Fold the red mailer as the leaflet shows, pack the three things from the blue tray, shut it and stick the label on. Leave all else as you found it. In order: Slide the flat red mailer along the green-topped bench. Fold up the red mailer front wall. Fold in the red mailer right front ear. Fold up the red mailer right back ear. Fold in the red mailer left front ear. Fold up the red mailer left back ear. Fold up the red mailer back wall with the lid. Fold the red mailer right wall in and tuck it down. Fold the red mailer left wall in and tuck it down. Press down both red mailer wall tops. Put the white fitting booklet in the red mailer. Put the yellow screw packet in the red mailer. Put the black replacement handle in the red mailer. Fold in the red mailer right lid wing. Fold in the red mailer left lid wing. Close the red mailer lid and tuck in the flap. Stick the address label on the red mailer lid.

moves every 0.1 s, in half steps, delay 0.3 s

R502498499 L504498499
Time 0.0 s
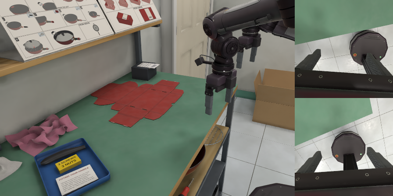C526 R608588504500600500575500567110e691567493 L558601431500600500575500566110e572508363

hold
L502498501
L503498503502502499500
L504498507e501508502
L507498509502502499500
L506498513504504499500
R504500501 L506500515505506496500e497506505
L507498519505506496500e499512504
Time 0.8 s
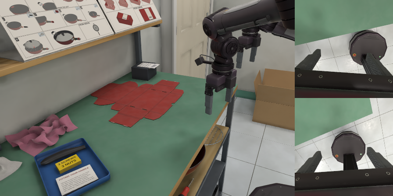C526 R608588504500600500575500566110e691567493 L559601433501600501575499566110e572509363

L510498522505506496500e497512505
L510498526508508498500e496510507
L510498528508510498500e496514509
L511496532509512495500e495514512
L512494536509512495500e493514512
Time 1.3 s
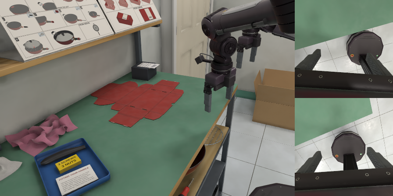C526 R608588504500600500575500566110e691567493 L560602438504600506579494561110e571511365

L513494538510512497500e494518514
L514494542510514497500e492518517
L515492546512518497500e490516522
L514490548512518497500e489516520
L516488549512518497500e488518524
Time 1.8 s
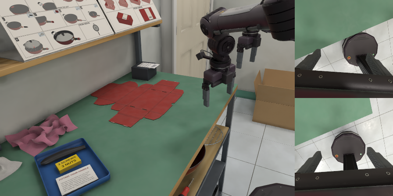C526 R608588504500600500575500566110e691567493 L562601448508599513585486551110e570515368

L517486551512520499500e485512527
L515484554512522499500e483510528
L515482554512524499500e482508530
L515480554513524501500e482506532
L517478553513526501500e481502535
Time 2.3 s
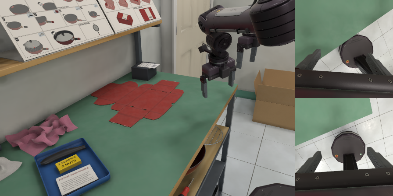C526 R608588504500600500575500566110e691567493 L566598463515596523593479530110e565519376

L515476552511526503500e479500537
L512474551512526505500e479496537
L512474549510528506500e478492540
L511472545508528506500e478488540
L510472541508528506500e479484537
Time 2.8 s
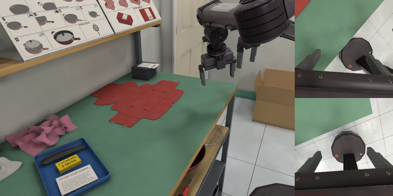C526 R608588504500600500575500566110e691567493 L569593476519594528597478507110e561520383

L507472540509528508500e479480537
L502472537507528510500e479476537
L499470532505528511500e481472537
L497470528503526512500e483468534
L494472524504524513500e484464532
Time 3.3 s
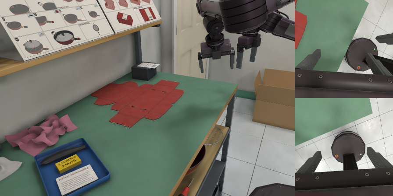C526 R608588504500600500575500566110e691567493 L571586488521593530597485479110e555516393

L490472522504524513500e486464531
L487470518502522514500e488462530
L483470515500520515500e490460530
L483472513500520515500e492458523
L480472510500518515500e493456521
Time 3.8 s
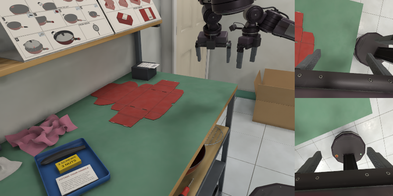C526 R608588504500600500575500566110e691567493 L568578495517594529590497456110e550506402

L477472507500516515500e495462518
L476472505498516515500e496464516
L476472503498514513500e498462513
L475474501498512513500e500460508
Re496500501 L475474501499510513500e503462510
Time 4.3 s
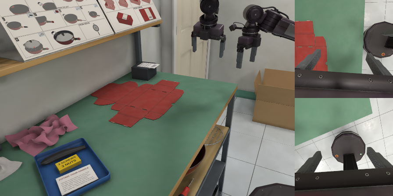C526 R608588504500600500575500566110e691567493 L561570498508596526579510439110e548493408

L477474498499508511500e503470510
L479476498497506511500e502468506
L480480495496506509500e502476508
L482480497498506509500e504476505
L485482498498504507500e503478503
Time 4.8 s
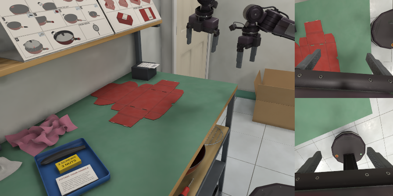C526 R608588504500600500575500566110e691567493 L554564498501597524572516433110e549485409

L489484497500504506500e503486503
L491486498500504506500e503486503
L495492497e503486503
L498494499e501494504
hold
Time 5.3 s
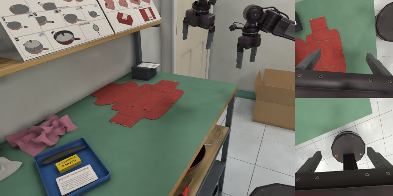C526 R608588504500600500575500566110e691567493 L549560497495597523568520429110e550479409

hold
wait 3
L504496499
L506496500
L508496500
hold
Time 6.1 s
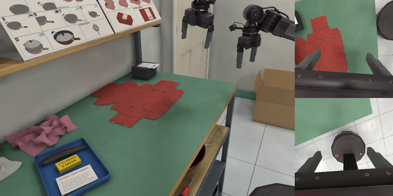C526 R608588504500600500575500566110e691567493 L548559497494597523567520429110e550477409

hold
L502498499
R502498499
R500498500501500502500
R493494506505496505500
R485490513510494507500
R474484520514490513500
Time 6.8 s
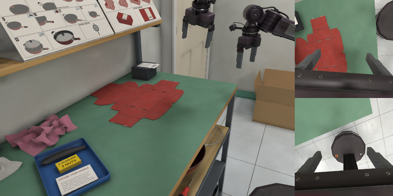C526 R608588504500600500575500566110e691567493 L548559497494597523567521429110e550477409

R466480526519486515500
R457472531524482520500
R447466532529478523500
R440458531532472526500
R436452531535468528500
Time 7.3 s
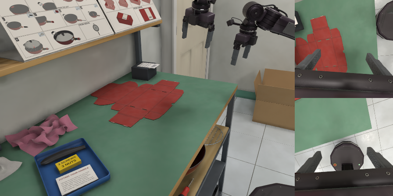C526 R599584510487598515567498574110e689566501 L548559497494597523567521429110e550477409

R432448525537464527500
R433446521539460526500
R435446514539456526500
R440448509538454525500
R450454506538450518500e490442582
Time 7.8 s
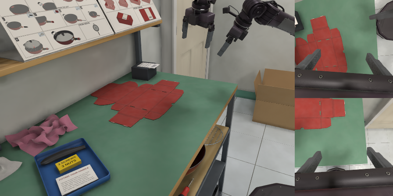C526 R582572517459584535546486588110e686561516 L548559497494597523567521429110e550477409

R462464505539448512500e494432583
R475478507535448505500e500428579
R487492512533450499500e506422573
R502502520531452493500e511416570
R518512534527456486500e516410564
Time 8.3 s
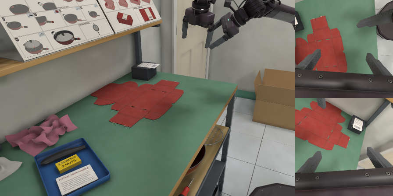C526 R567561519429561535508457590110e684546539 L548559497494597523567521429110e550477409

R535518548525460478500e522408556
R549520561521466473500e526406547
R563522574516474468500e530408539
R575518583512480468500e535410529
R585512588507486467500e542414523
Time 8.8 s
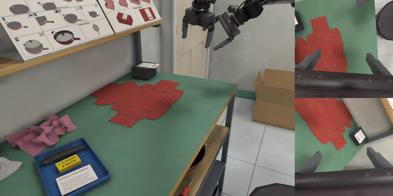C526 R572564530426564520463436568110e689518560 L548558497494597523567521429110e550477409

R594504588503494466500e542418517
R599496584501500466500e540428509
R601490577498502470500e543436504
R601486569494506471500e539442499
R595482558493510475500e536448496
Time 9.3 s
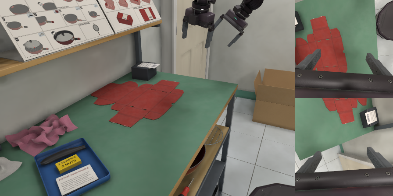C526 R595567554447583517438448559110e702495566 L548559497494597523567521429110e550477409

R590480547492510477500e536458494
R583480537490510480500e531466493
R572482527491512484500e525472493
R560482520492510488500e523478493
R550484515491508490500e515482494
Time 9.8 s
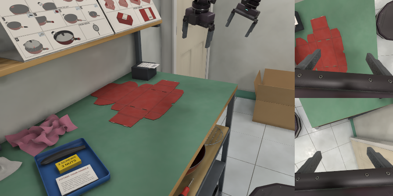C526 R618563569467593514433466566110e713483565 L548558497494597523567521429110e550477409

R540486509493508491500e509486495
R530490504496506495500e505490496
R516494499497502497500
R508496500
hold
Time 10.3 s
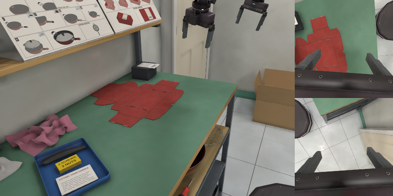C526 R633559574478597509436478574110e721477563 L549558497494597522567520429110e550477409

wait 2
R501500498
hold
R503498495
R503498495
hold
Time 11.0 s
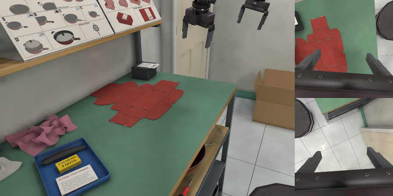C526 R634559574479597509436480574110e721477563 L549559497494597523567521429110e550477409

hold
B501502503
B504511512
B508524527
L491502492500500500500 B511537542
B513547553
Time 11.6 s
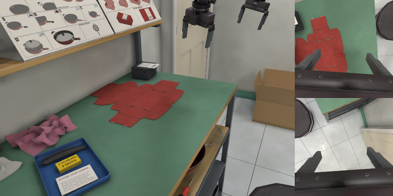C526 R633559573478597508436479574110e718477563 L548558496494597522567521429110e549477406

B515552558
B515552557
B513546551
B510536540
B507523526
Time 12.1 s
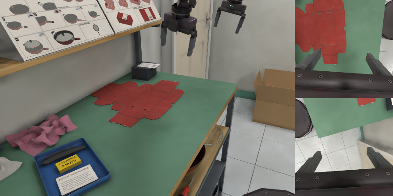C526 R586559551478597505423480561110e670477556 L517559460490597521579520442110e535477370

B503509511
hold
hold
hold
hold
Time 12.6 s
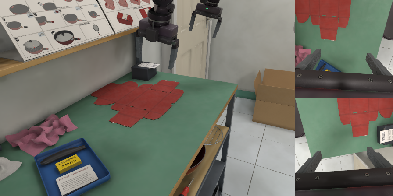C526 R563558534477597502417479552110e652477550 L504558437488597520585521451110e531477354

hold
hold
hold
hold
hold
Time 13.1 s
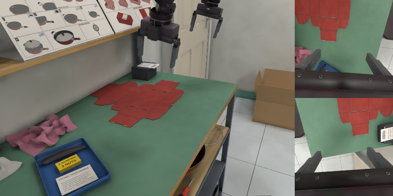C526 R564559536477597502417480552110e651477550 L504558438488597519585521451110e531477354

R504502501 L504502501
R501510498e494512500 L501510498e498512507
R501522496e494524500 L501522496e497524505
R499532498e494534500 L499532498e497534505
R500542500e494540500 L502542499e498540507
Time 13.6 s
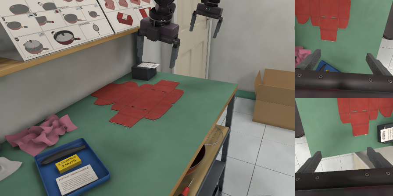C526 R564559536477597502417479552110e651477550 L504559438488597519585521451110e531477354

R504550499e494546500 L504550499e498546507
R504550499e494546500 L502550499e497546505
R502544499e494544500 L502544499e497544505
R502538499e494542500 L504540499e497542505
R501534498e494540500 L504536499e497538505
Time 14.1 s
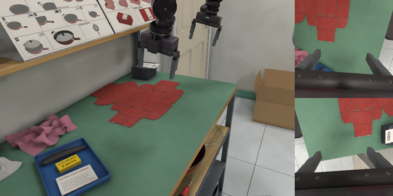C526 R564569535477597502417480552110e650487550 L504569438488597519585520451110e531487354

R501534498e494536500 L501532498e497536505
R504532499e496534499 L501530498e499534504
R504536499e496538499 L502536499e498538507
R502538499e494540500 L502538499e498540507
R502536499e494538500 L502536499e497538505
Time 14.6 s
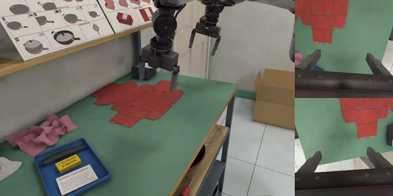C526 R564581535477597502417479552110e650498551 L504580438488597519585521451110e531498354

R501532498e494534500 L502532499e499534504
R501536498e494536500 L504536499e499536504
R502536499e494540500 L504536499e497540505
R502534499e496538499 L501534498e497538505
R502534499e496536499 L501534498e499536504
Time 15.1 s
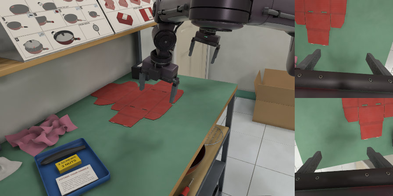C526 R564592535477597502417479552110e650510550 L504592438488597519585521451110e531510354

R503532497e496536499 L502532499e499536504
R501522498e496530499 L502522499e499530504
R502508499e496516499 Le499516504
hold
hold
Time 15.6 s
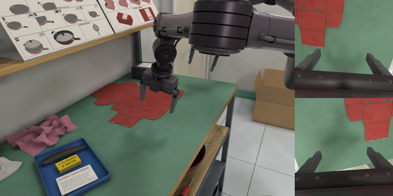C526 R564601535477597502417480552110e651520550 L504601438488597519585521451110e531520354

hold
hold
R461510517505500509460 L469510521504498507460
R422518534511500518460 L435520543508498514460
R408522541512502520460 L422524553511496516460
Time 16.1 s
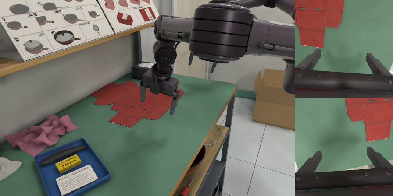C526 R564602535477597502417479552110e651520550 L504602438488597519585521451110e531520354

R407522539512502521500e450512491 L420522554511496518500e484508546
R409520538513502523500e447514490 L424520553512496520460
R411518538513502523460e449520489 L427518552512496520460
R411518538513502523460e449522488 L425520550509496518460
R411518540513500523460 L423520551509498518460
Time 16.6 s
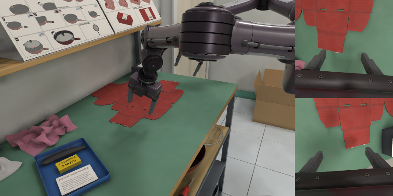C526 R543607545463592511422462550096e641523549 L486607450475593526582535455077e528522362

R410520540512500521460 L424522553511498518460
R409520538512502521460 L425520552511496518470
R409518538515502523469 L425520552511496518500
R419516536512502521500 L430518547511498518500
R452508522508502514500 L458510528508498512500
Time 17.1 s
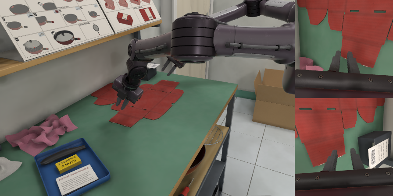C526 R515614557444580522433441546017e625531545 L463614465458584534576553463001e524530378

R485500506504500505500
hold
hold
hold
hold
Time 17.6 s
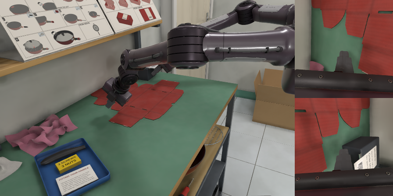C526 R503616561437573527440432542000e618536541 L453617472451579537572561467000e524534385

L500502500
R500500500 L497502497
hold
hold
hold
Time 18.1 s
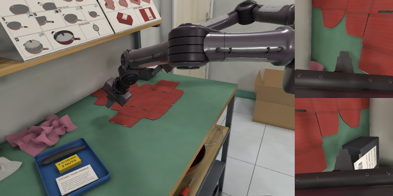C526 R503616562437573527440432542000e618536541 L452617472451579537572561467000e524535385

R513530494496500493500e482510488 L512530497496502495500e503512524
R523560492492500486500e474520482 L517558495493502490500e504524534
R517554493493500490500 L513552496495502491500e502526530
R512526497496500493500 L509528495496502495500
R520510488495500489500 L518508489495502491500
